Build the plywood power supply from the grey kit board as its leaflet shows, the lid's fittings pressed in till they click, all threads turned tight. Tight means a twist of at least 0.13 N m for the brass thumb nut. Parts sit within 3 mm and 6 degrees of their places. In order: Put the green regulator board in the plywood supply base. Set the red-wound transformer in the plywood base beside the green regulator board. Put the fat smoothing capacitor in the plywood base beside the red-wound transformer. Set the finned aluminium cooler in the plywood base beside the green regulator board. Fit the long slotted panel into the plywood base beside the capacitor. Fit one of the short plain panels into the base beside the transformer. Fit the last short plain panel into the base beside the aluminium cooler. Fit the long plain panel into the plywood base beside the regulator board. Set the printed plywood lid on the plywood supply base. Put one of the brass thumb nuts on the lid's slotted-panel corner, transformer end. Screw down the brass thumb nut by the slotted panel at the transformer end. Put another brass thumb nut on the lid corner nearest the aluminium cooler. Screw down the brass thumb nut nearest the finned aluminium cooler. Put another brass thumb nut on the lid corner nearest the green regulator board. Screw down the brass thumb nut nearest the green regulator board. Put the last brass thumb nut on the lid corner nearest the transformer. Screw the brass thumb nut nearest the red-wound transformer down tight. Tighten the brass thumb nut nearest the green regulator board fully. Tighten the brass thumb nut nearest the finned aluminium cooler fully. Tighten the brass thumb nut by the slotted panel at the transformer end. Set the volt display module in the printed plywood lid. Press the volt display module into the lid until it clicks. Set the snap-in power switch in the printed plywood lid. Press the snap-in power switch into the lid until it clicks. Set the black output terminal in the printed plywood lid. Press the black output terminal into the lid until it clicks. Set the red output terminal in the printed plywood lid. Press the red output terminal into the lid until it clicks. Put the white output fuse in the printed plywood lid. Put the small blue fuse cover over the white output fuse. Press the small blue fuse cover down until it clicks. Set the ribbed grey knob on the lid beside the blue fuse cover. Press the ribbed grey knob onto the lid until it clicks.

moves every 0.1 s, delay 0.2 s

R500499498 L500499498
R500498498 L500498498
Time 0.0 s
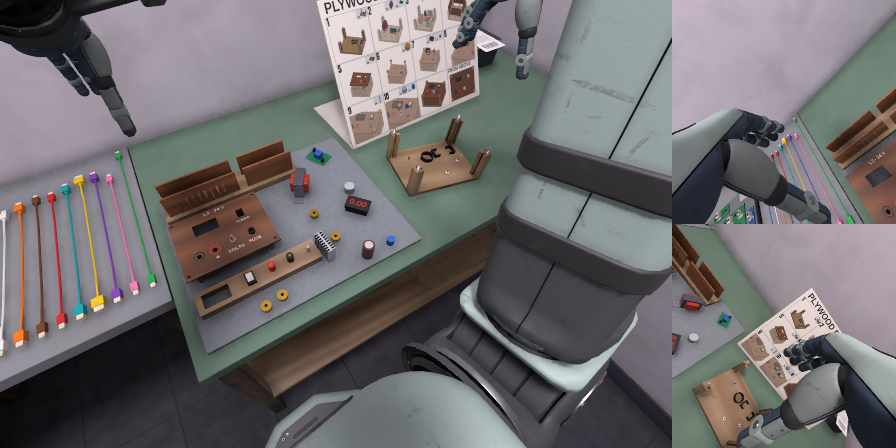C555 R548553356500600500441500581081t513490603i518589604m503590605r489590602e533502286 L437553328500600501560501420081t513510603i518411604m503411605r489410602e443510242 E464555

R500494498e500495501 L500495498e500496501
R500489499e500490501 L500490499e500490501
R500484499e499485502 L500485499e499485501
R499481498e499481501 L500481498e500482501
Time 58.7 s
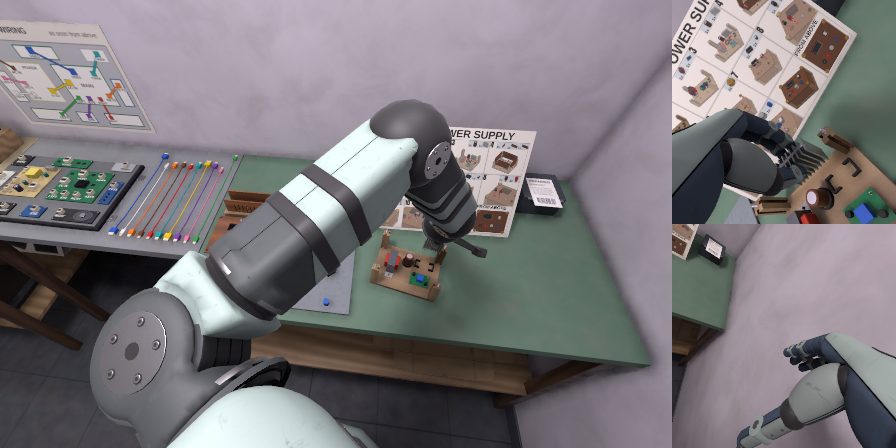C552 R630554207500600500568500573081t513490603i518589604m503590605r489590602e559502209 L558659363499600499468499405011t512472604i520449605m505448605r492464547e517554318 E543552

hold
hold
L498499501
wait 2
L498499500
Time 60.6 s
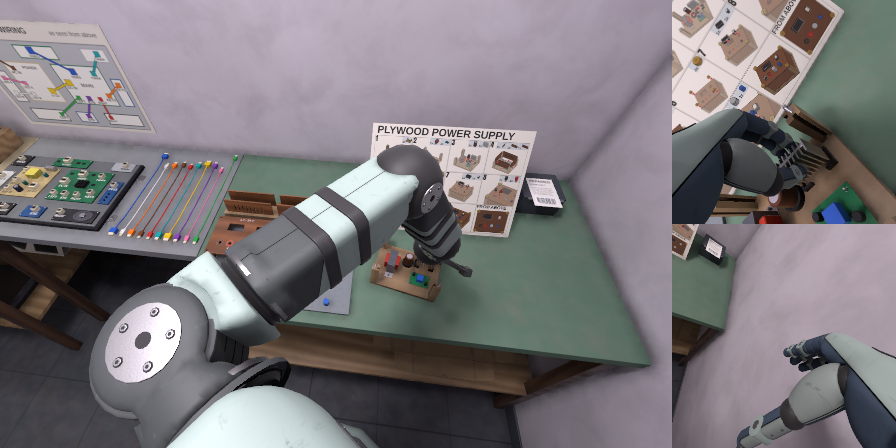C552 R631554207500600500568500573081t513490603i518589604m503590605r489590602e559502209 L558677363502600501468501405011t512472604i520449605m505448605r492464547e519569320 E543552

hold
hold
L499500500501499499500
hold
L499502500
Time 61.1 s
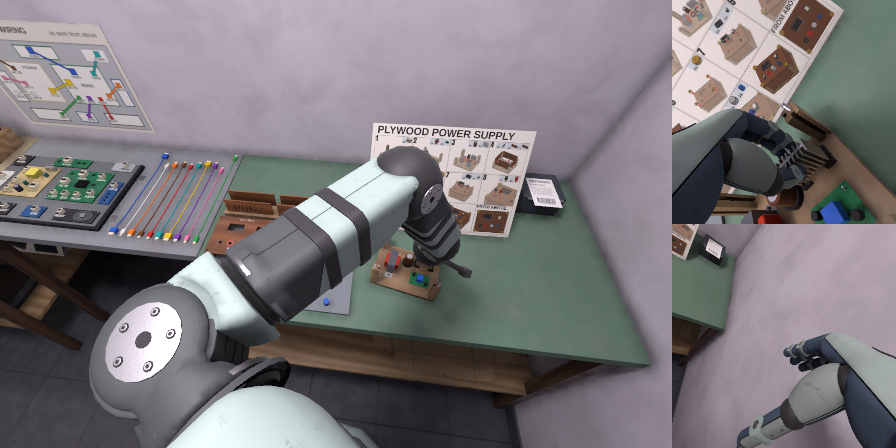C552 R631554207500600500568500573081t513490603i518589604m503590605r489590602e559502209 L558677363502600501468501405011t512472604i520449605m505448605r492464547e519569320 E543552

L499503500
L499504500
L499504500
L499504500
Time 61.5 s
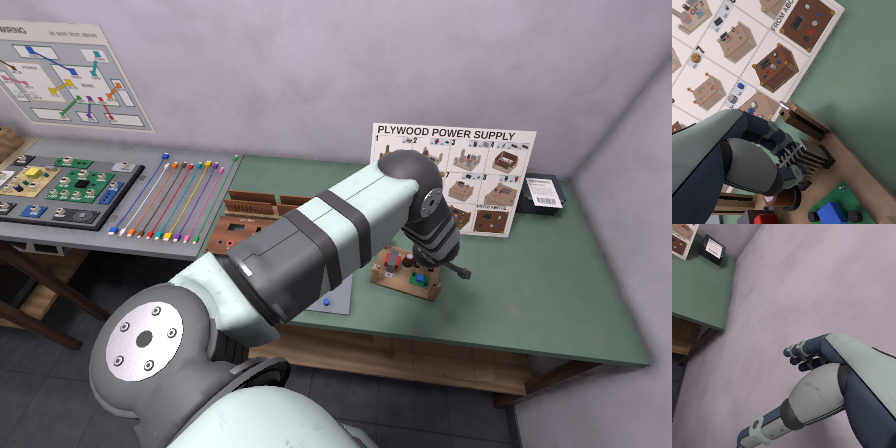C552 R631554207500600500568500573081t513490603i518589604m503590605r489590602e559502209 L558679363503600502469502405011t512472604i520449605m505448605r492464547e519571320 E543552

L499504500
L499502500
L498501499
hold
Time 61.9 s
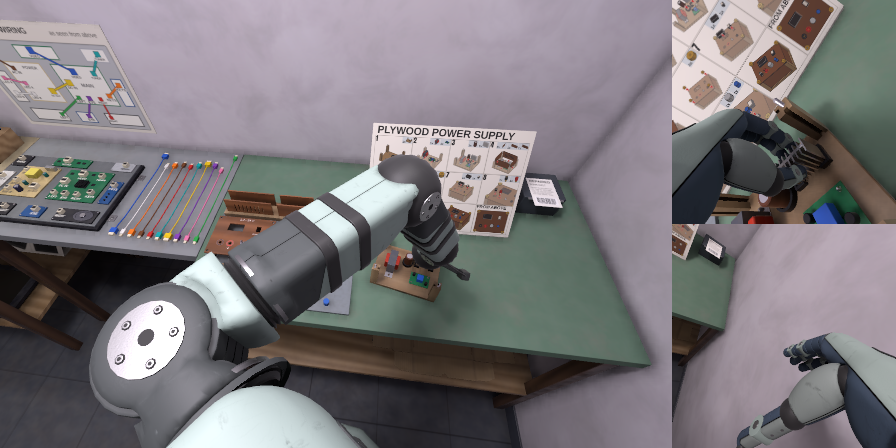C552 R631554207500600500568500573081t513490603i518589604m503590605r489590602e559502209 L558680363503600502469503405011t512472604i520449605m505449605r492464547e520572320 E543552

hold
Lt501491498i499505499m500504499
Lt500499500i500500501m500501500
Lt500501500i500499500m500499500
hold
Lt500501499i500499499m500499499
Lt500501500m500499500
Lt500504500i500495500m500495500
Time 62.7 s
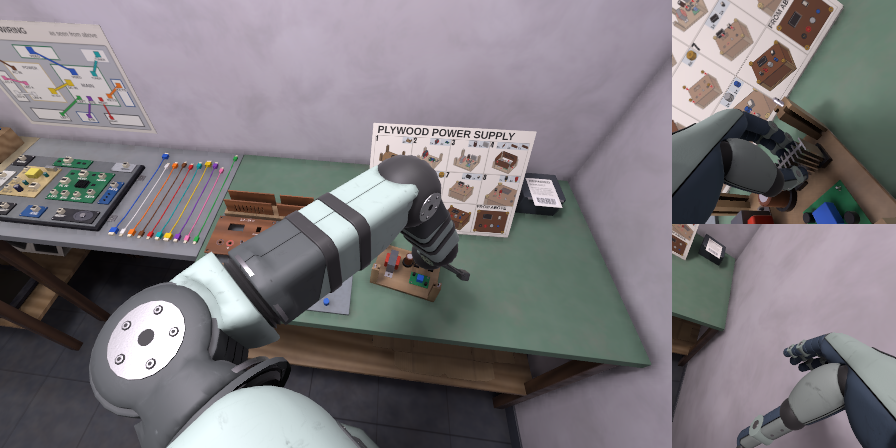C552 R631554207500600500568500573081t513490603i518589604m503590605r489590602e559502209 L558681363503600502469502405014t512474605i520447606m505447606r492464547e520573320 E543552

Li500496500m500496500
hold
Lr500501504
L499498500
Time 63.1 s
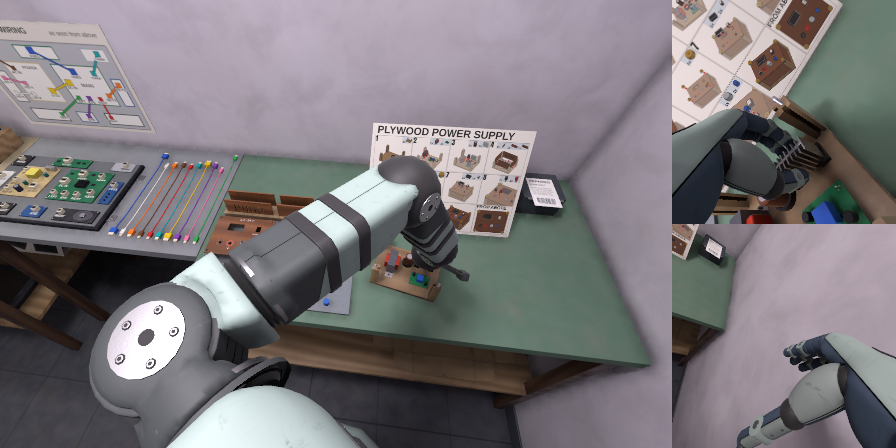C552 R631554207500600500568500573081t513490603i518589604m503590605r489590602e559502209 L558681363503600502469502405021t512477605i520444605m505443605r492464547e519573320 E543552

L499497500r500501504
L499490500r500501505
L499480500
L496471501r500501504
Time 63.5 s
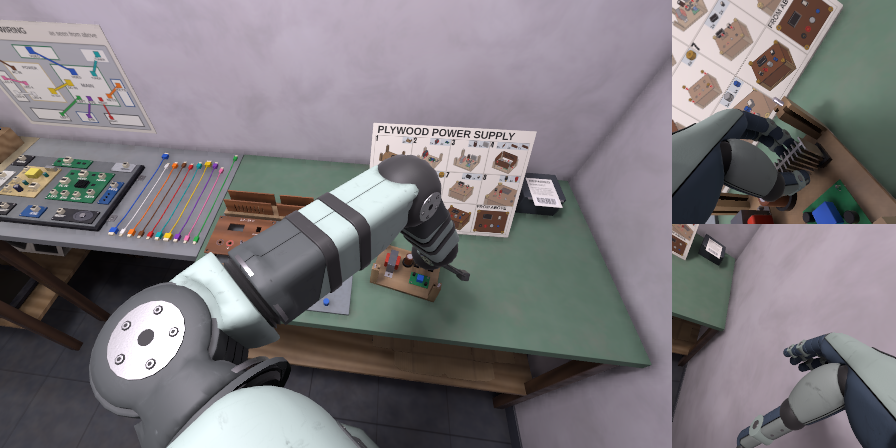C552 R631554207500600500568500573081t513490603i518589604m503590605r489590602e559502209 L558680363503600502469502405023t512478605i520443605m505443605r492465550e519572320 E543552

L492464502
L480467507
L463479513500498501500
L449490519500497501500
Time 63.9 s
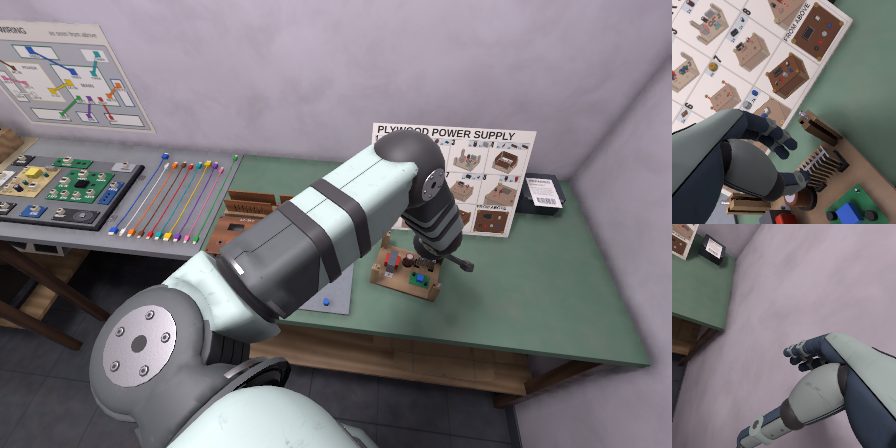C552 R630554207500600500568500573081t513490603i518589604m503590605r489590602e559502209 L557669363503600502469503405023t512478605i520443605m505443605r492466555e518562320 E543552

L443496521
L440498522499498500500
L439499521499497500500
L441498521500497500500
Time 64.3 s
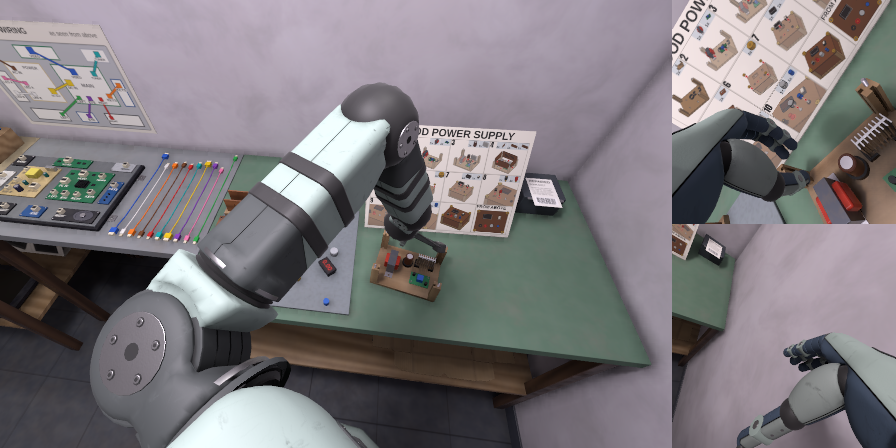C552 R631554207500600500568500573081t513490603i518589604m503590605r489590602e559502209 L538663370502600502472502404023t512478605i520443605m505443605r492467555e508552326 E543552

L440498521500497501500
L441498520500497501500
L443499520500497500500
L444499520500497500500
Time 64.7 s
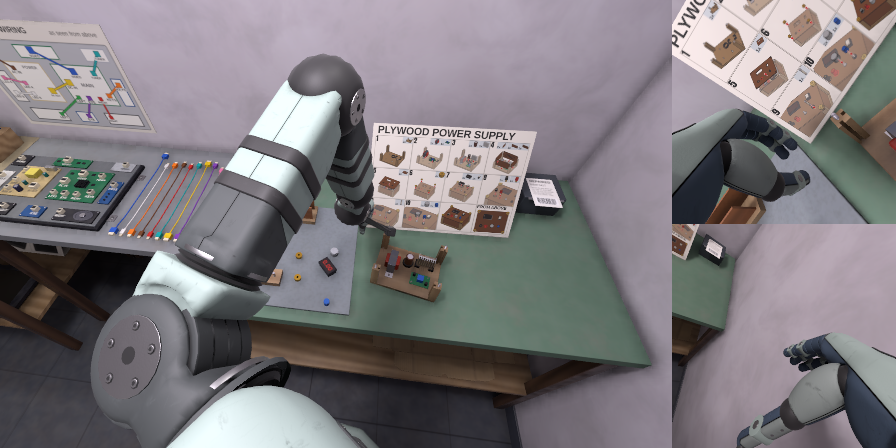C552 R631554207500600500568500573081t513490603i518589604m503590605r489590602e559502209 L513663379502600501476502403023t512478605i520443605m505443605r492467555e494549334 E543552

L443498521500497500500
L442498521500497500500
L441498521500497501500
L440498520499497501500
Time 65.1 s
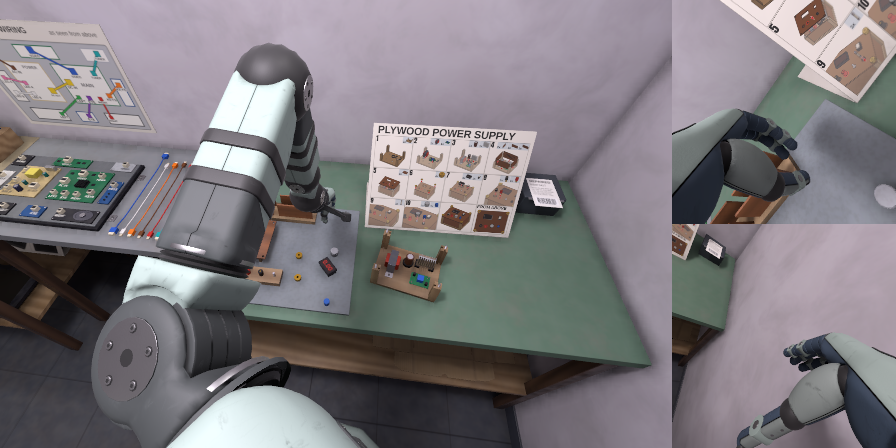C552 R631554207500600500568500573081t513490603i518589604m503590605r489590602e559502209 L489663387501600501480501402023t512478605i520443605m505443605r492467555e478549339 E543552

L441498520499497500500
L441498521500497500500
L440498521500497500500
L443498520500497500500
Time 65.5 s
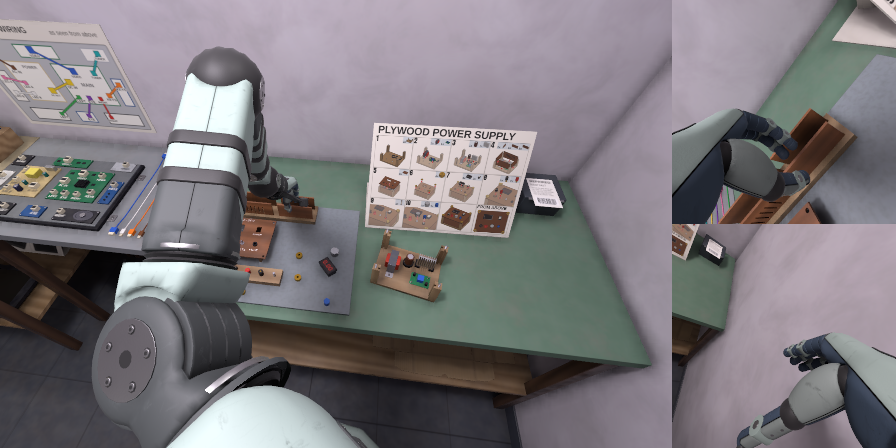C552 R631554207500600500568500573081t513490603i518589604m503590605r489590602e560503209 L464662396501600500484500401023t512478605i520443605m505443605r492467555e464552341 E543552

L445498519500497501500
L457498515
L475498508501499500500
L488498503501499500500
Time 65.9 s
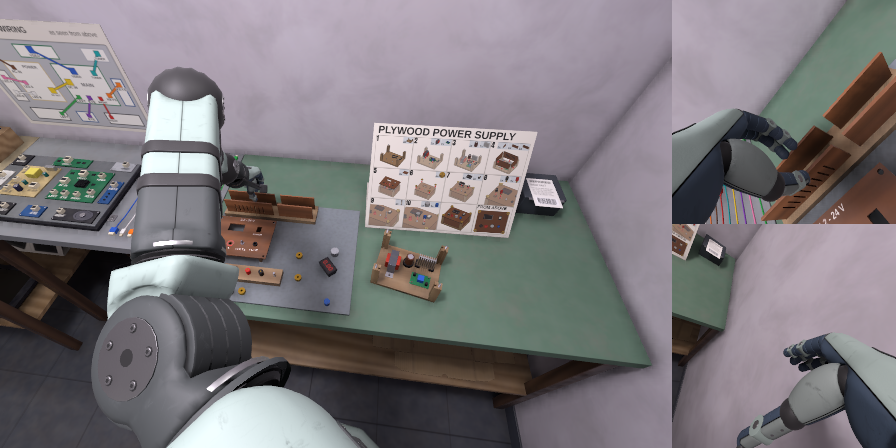C552 R631554207500600500568500573081t513490603i518589604m503590605r489590602e560502209 L439662404500600499488499401023t512478605i520443605m505443605r492467555e450558341 E543552

hold
hold
hold
hold
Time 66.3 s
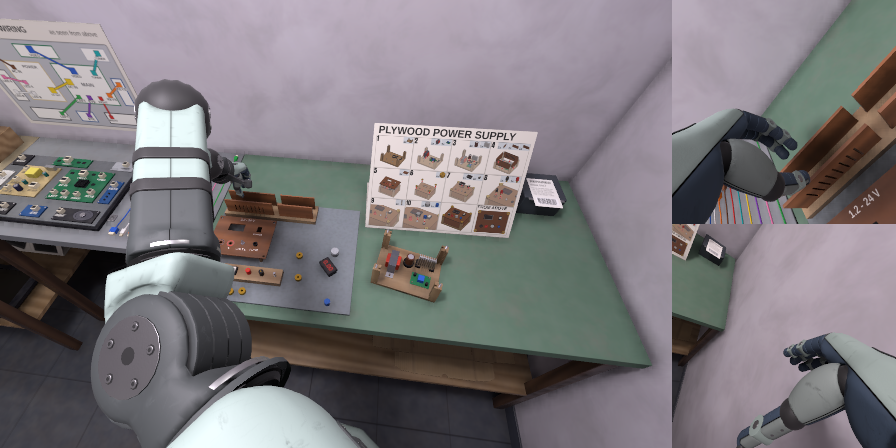C552 R631554207500600500568500573081t513490603i518589604m503590605r489590602e560503209 L432662407500600500489500401023t512478605i520443605m505443605r492467555e446561341 E543552

hold
hold
L501499498
hold
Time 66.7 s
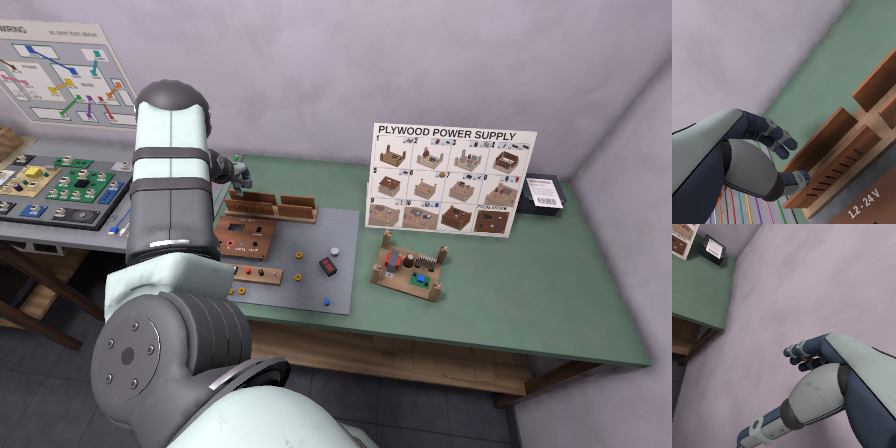C552 R631554207500600500568500573081t513490603i518589604m503590605r489590602e560503209 L432662407500600500489500401023t512478605i520443605m505443605r492467555e446561341 E543552

L501498498
hold
hold
L500502498t500498500i500502500m500502500
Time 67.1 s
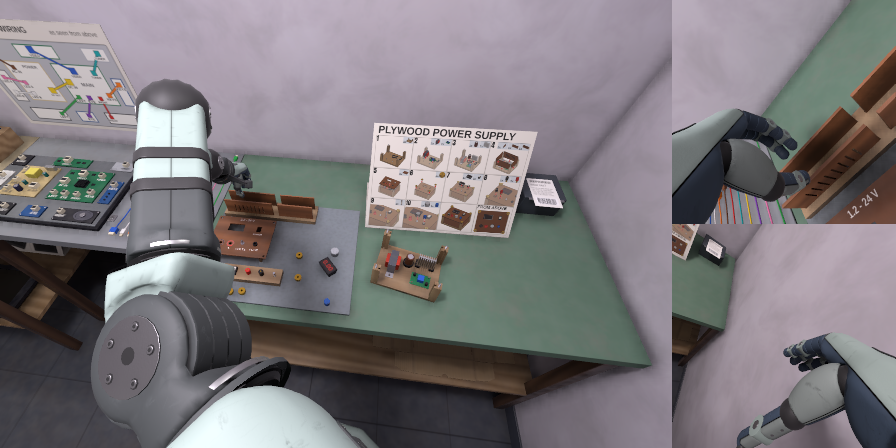C552 R631554207500600500568500573081t513490603i518589604m503590605r489590602e560503209 L432662406500600500489500401023t512478605i520443605m505443605r492467555e446561341 E543552

L500506498t500499500i500501500m500501500
L500515497t501494499i500503500m500502500r500500499
L501523496t500499500i500501500r500499500
L500525497t500498500i500501500
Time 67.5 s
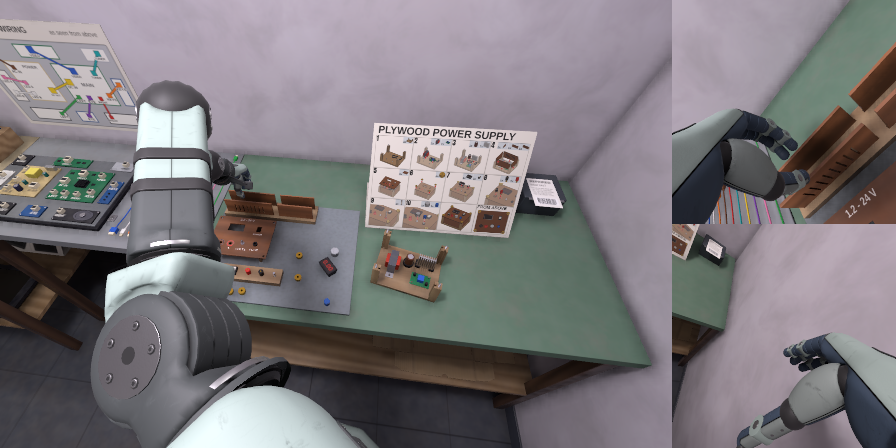C552 R631554207500600500568500573081t513490603i518589604m503590605r489590602e560503209 L432663406500600500489500401021t512477605i520444605m505444605r492467555e446562341 E543552

L500521498500500499500t501493498i499504499m500504499r500500499
L500514498t500501500i500501500m500500501r500501500
L500507498t500495498i500503499m500503499
Lt499503501i500499500m500500501r500500501
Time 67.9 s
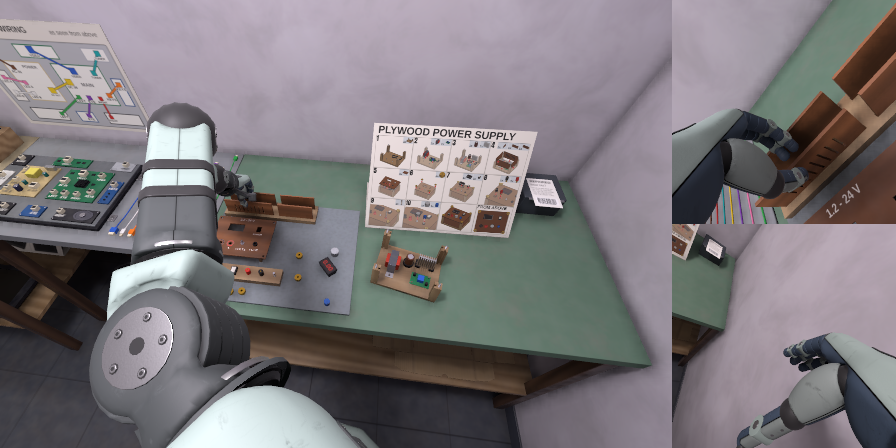C552 R631554207500600500568500573081t513490603i518589604m503590605r489590602e560503209 L433673406500600500489500401016t513474604i520446605m505445605r492466555e445570342 E543552

hold
hold
L500499499
Lt500499500m500503499
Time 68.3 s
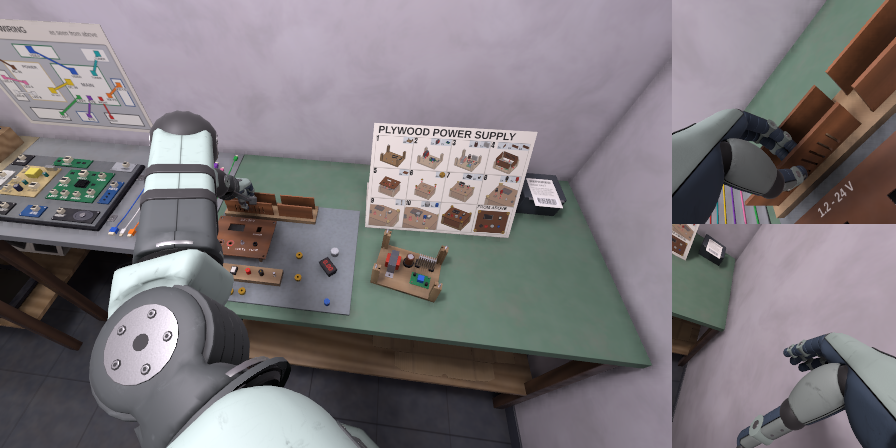C552 R631554207500600500568500573081t513490603i518589604m503590605r489590602e560503209 L433675406500600500489500401015t512474604i520446605m505446606r492466556e445572342 E543552

L500499499t500495500i500503500m500506499
hold
Lt500496500i500503500m500505500
Lt500496500i500503500m500504500
Lt500496500i500503500m500504500
Lt500496500i500504500m500505500
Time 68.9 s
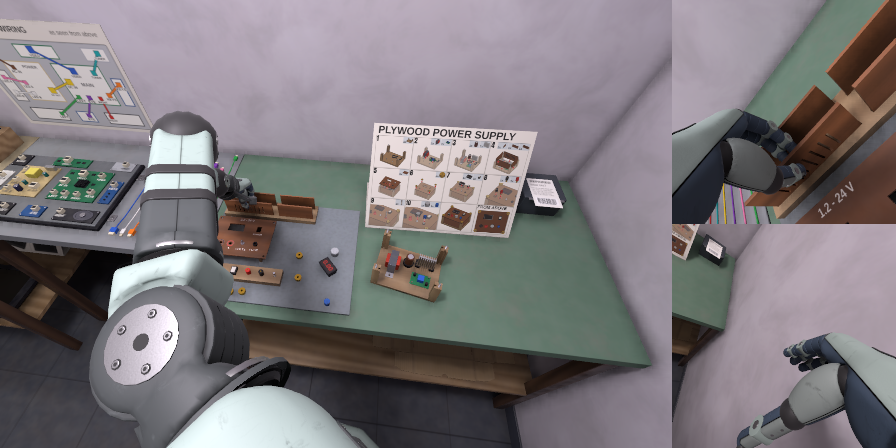C552 R631554207500600500568500573081t513490603i518589604m503590605r489590602e560503209 L433675406500600500489500401007t512470604i520449605m505452605r492466556e445573342 E543552

Lt500501500i500504500m500499500
Li500504500m500499499
Li500504500
Li500504500
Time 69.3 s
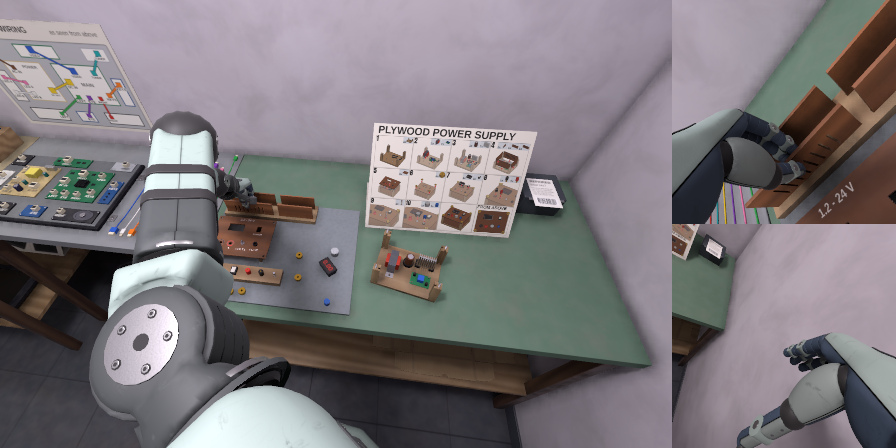C552 R631554207500600500568500573081t513490603i518589604m503590605r489590602e560503209 L433675406500600500489500401002t512469605i520453605m506454606r492466556e445573342 E543552

Lt501493498i500500499m500503499r500500499
Lt501488497i499501499m499505499r500500497
hold
Lt501491497i499504498
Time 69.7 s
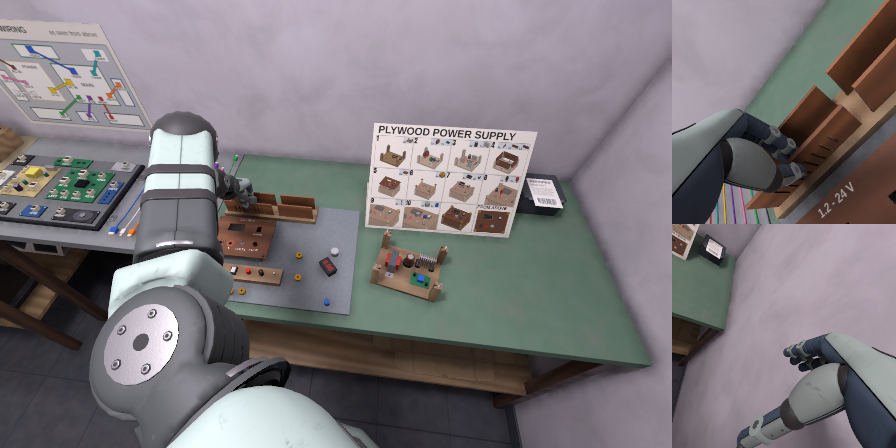C552 R631554207500600500568500573081t513490603i518589604m503590605r489590602e560503209 L433675406500600500489500401002t512470605i520456605m506454605r492466555e445573342 E543552

L500497499t501493497r500500498
L500494499m500505497r500500498
L500487499r500500498
L501477498
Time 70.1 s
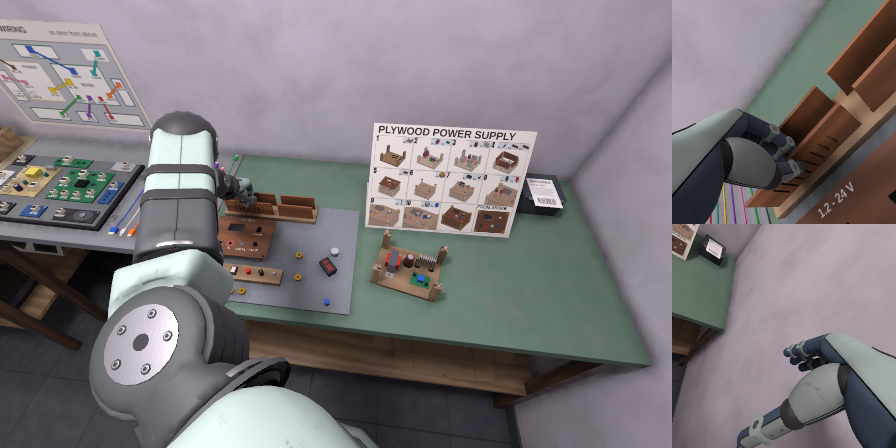C552 R631554207500600500568500573081t513490603i518589604m503590605r489590602e560503209 L432675406500600500489500401000t512467604i520454605m505454605r492466553e445572342 E543552

L502463498i499503499m500503498r500500498
L503452498
L512454495500501500500
L523464491500502501500r500499498
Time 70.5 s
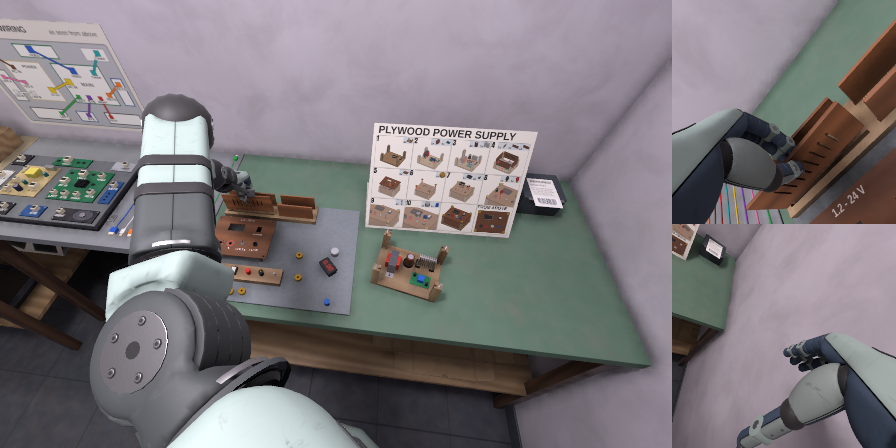C552 R631553207500600500568500573081t513490603i518589604m503590605r489590602e560503208 L433666405501600500489500401000t513468604i520455605m505455604r492466550e446564341 E543552

L539479487500502501500
L552491484500502500500
L560498482500503500500
L561500481500504500500t500492498m500504499r500499499
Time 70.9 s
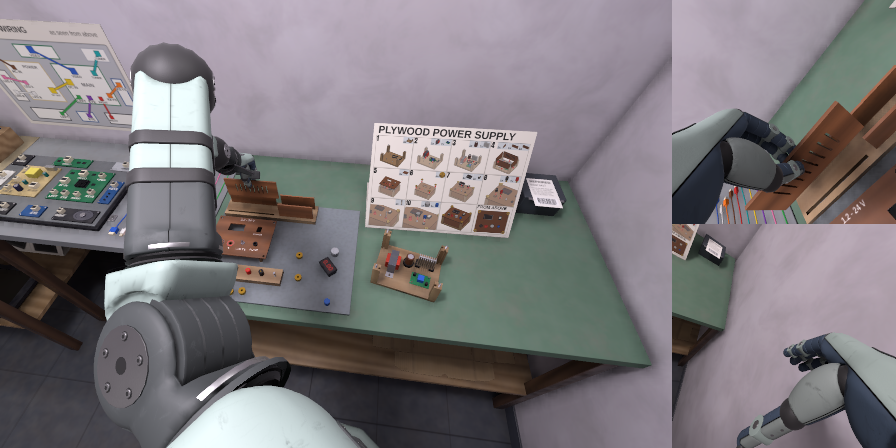C552 R631554207500600500568500573081t513490603i518589604m503590605r489590602e560503209 L442651403500600500487500401000t513467604i519454605m505455604r492465548e453548339 E543552

L560500480499504500500
L560499480499503500500
L561499480500503500500
L560499481500503500500
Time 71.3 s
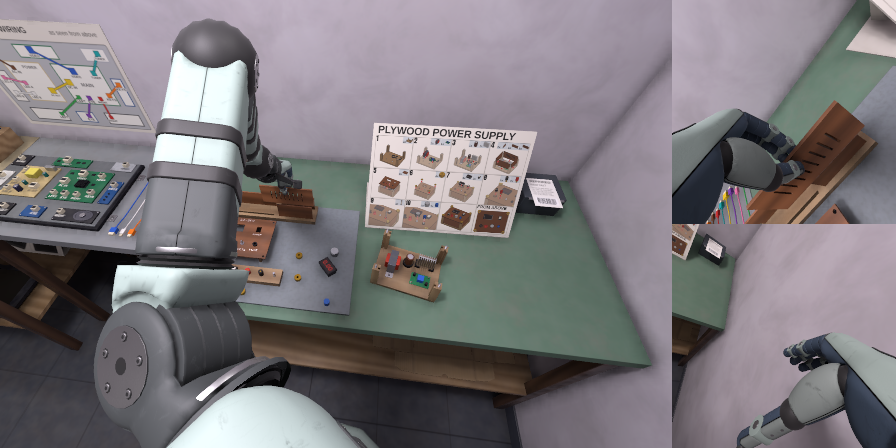C552 R631554207500600500568500573081t513490603i518589604m503590605r489590602e560503209 L468651396500600500483500402000t512467604i519454605m505455605r492464547e468542337 E543552

L560500481500504500500
L560500481500504500500
L560499481500503500500
L559499482500503499500
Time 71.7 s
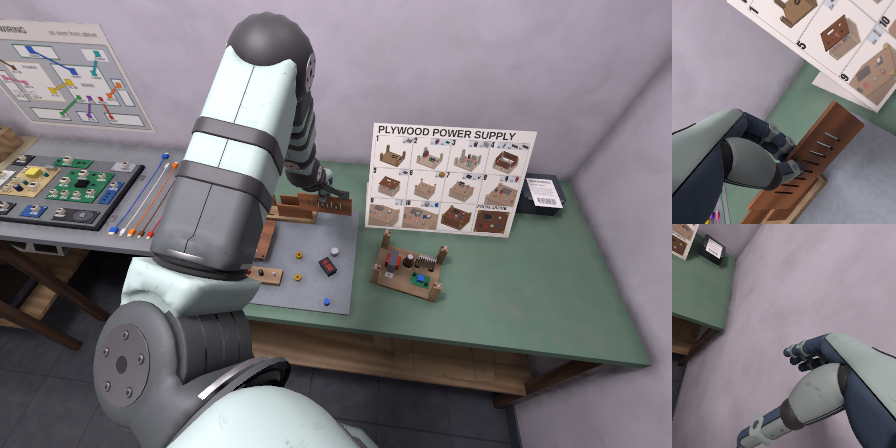C552 R631554207500600500568500573081t513490603i518589604m503590605r489590602e559503209 L493651389500600500478500402000t512467604i519454605m506455605r492464547e484540334 E543552

L559499482500503499500
L559500481500503500500
L559500481500503500500
L558500482501503500500
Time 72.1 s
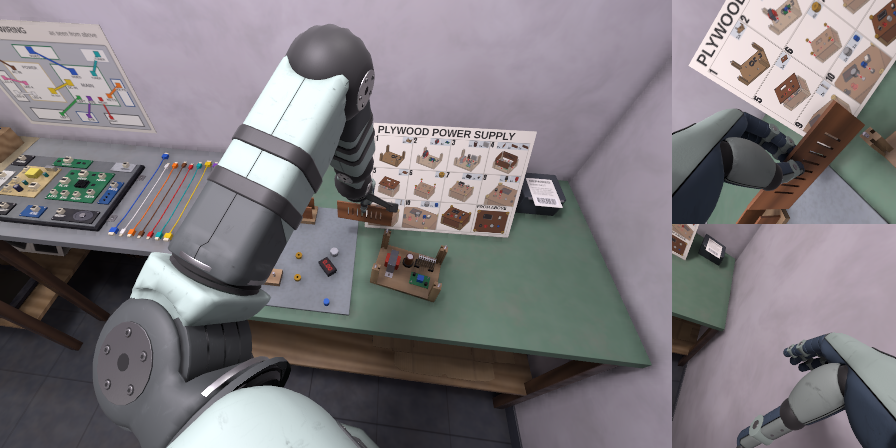C552 R631554207500600500568500573081t513490603i518589604m503590605r489590602e559502209 L519651382501600500473500404000t512467604i519454605m506455605r492464547e498541327 E543552

L552502484501503500500
L543505487500503499500t500493498m499505497
L524506492
L509505497
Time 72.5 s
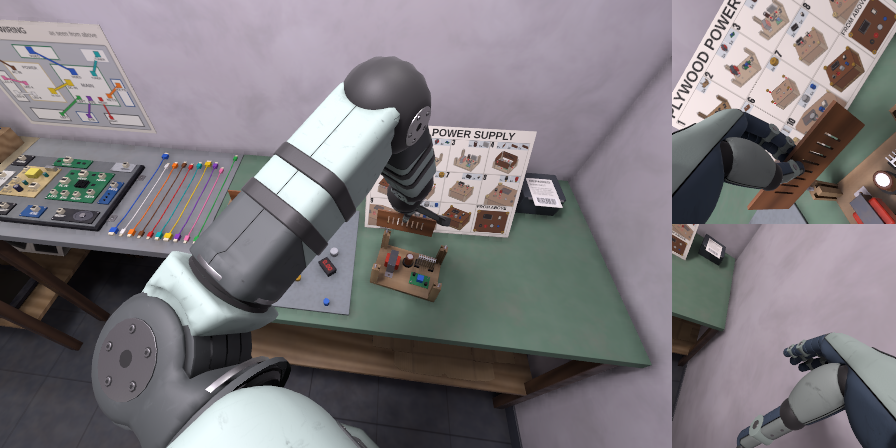C552 R631554207500600500568500573081t513490603i518589604m503590605r489590602e559502209 L544651375500600500469500405000t512467604i519454605m506455605r492464547e511545320 E543552

hold
L499500500
hold
L499500499
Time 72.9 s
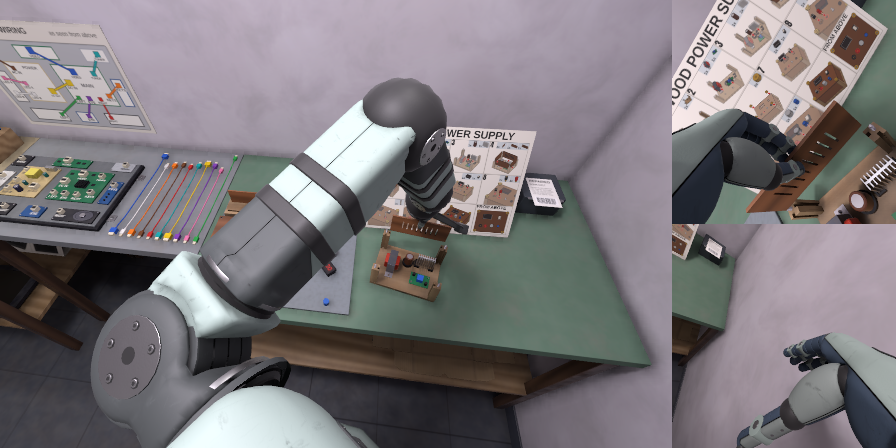C552 R630554207500600500568500573081t513490603i518589604m503590605r489590602e559502209 L551653373501600500468500405000t512468605i519454605m505455604r492464547e514548318 E543552

hold
hold
L498500500
L497500501
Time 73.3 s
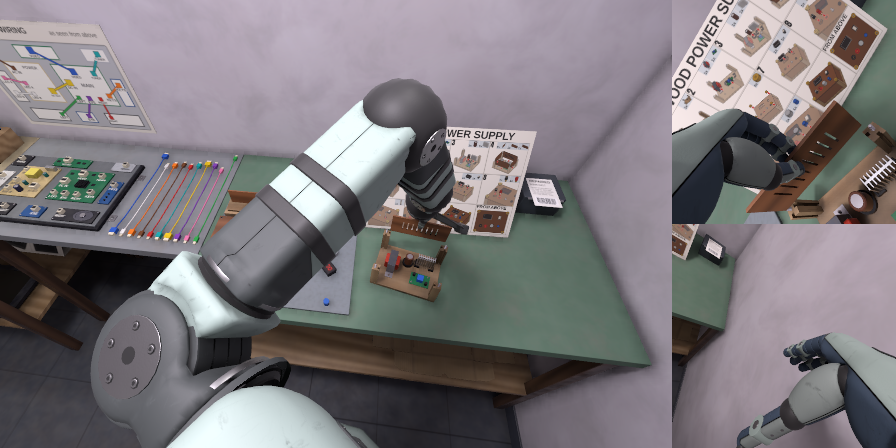C552 R631554207500600500568500573081t513490603i518589604m503590605r489590602e559502209 L551654373501600500468500405000t512468605i519454605m505455604r492464547e514548318 E543552

hold
L498499500
hold
hold
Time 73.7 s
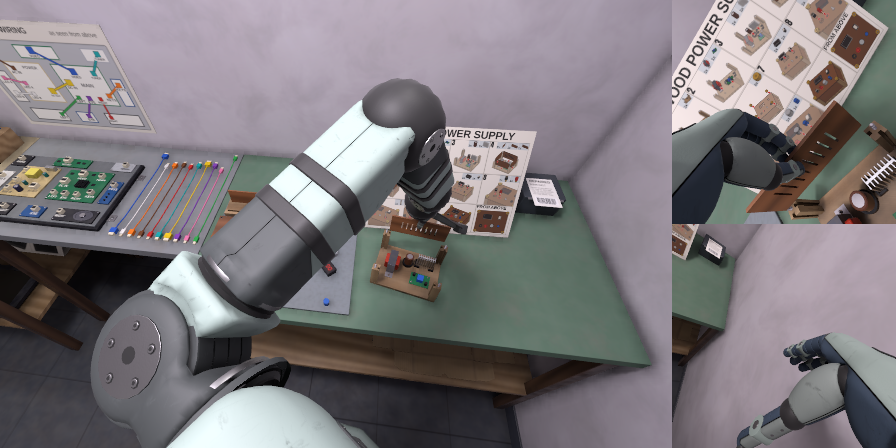C552 R631554207500600500568500573081t513490603i518589604m503590605r489590602e559502209 L550654373501600500468500405000t512468605i519454605m505455604r492464547e514548319 E543552

L499501500499502502500
L500504500499505503500
L501507500499505504500
L500507500500504504500
L499504500500502502500
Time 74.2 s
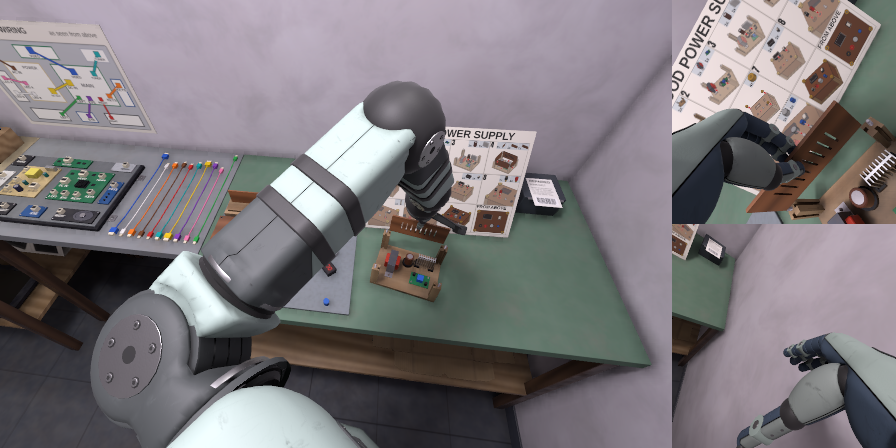C552 R631554207500600500568500573081t513490603i518589604m503590605r489590602e559502209 L551655373498600499464498407000t512468605i519454605m505455604r492464547e514549319 E543552

L499501500
hold
hold
L498500500
L499501500
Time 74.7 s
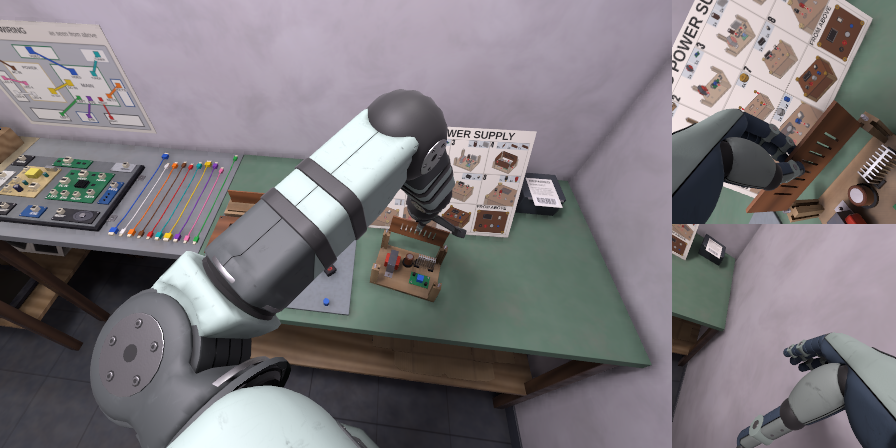C552 R631554207500600500568500573081t513490603i518589604m503590605r489590602e559502209 L551657373495600499461497408000t512468605i519454605m505455604r492464547e515551319 E543552

L499502500
L499502500
L499502500
L499502500
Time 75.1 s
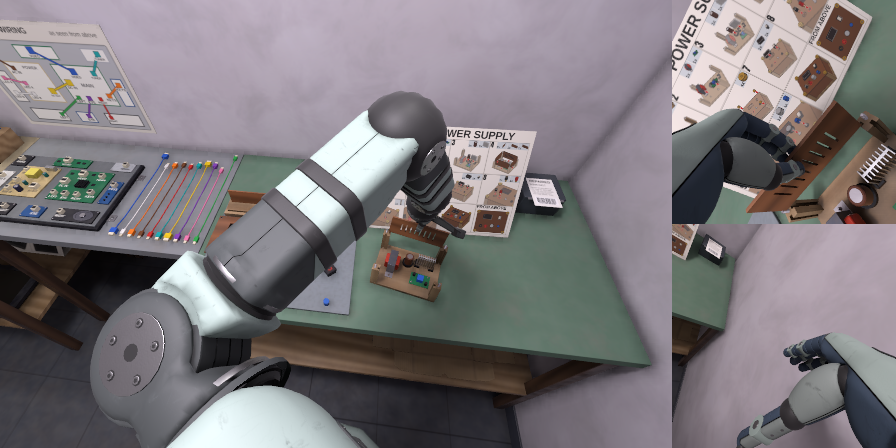C552 R631554207500600500568500573081t513490603i518589604m503590605r489590602e559502209 L551658374495600499461497408000t512468605i519454605m505455604r492464547e515552319 E543552

hold
L500500499t499492497
L501500499
L501500498
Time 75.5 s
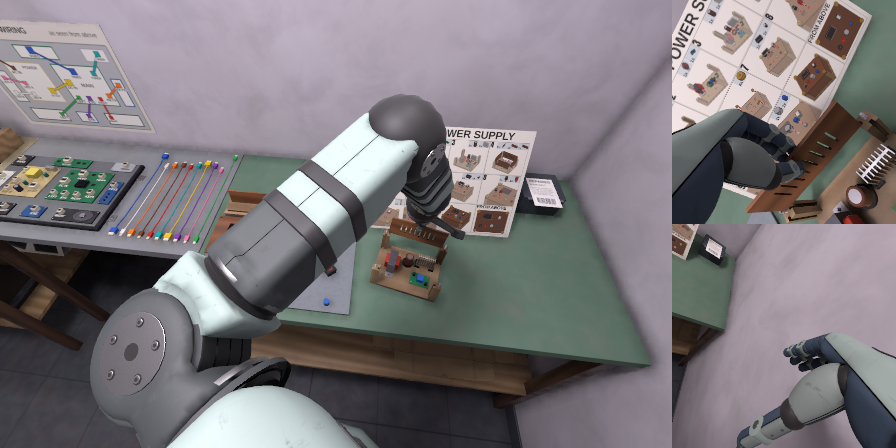C552 R631554207500600500568500573081t513490603i518589604m503590605r489590602e559502209 L551658374495600499461497408000t512468605i519454605m505455604r492464547e516553319 E543552

hold
hold
L499499500
hold
